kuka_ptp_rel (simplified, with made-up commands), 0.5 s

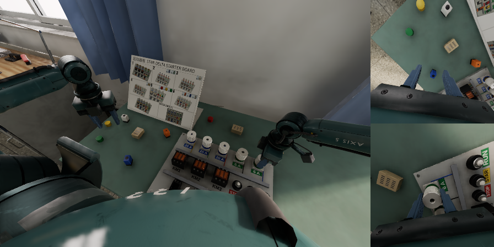R joints 91 29 -116 94 -91 64 162, 465 -130 55, 0 0 -100, -99 13 0, 38. L joints 118 102 -118 121 85 -92 -119, 302 448 171, 2 -1 -100, 65 -76 2, 52. Torso joints 421. Base. Head 25 47. Camera 102 34 549, 62 29 -73, 42 -91 0

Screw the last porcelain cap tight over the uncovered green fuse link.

R: PTP_REL {A1 -0.06, A2 0.05, A3 0.06, A4 -0.02, A5 -0.02, A6 -0.03, A7 -3.11}
R: GRIP(48.4)
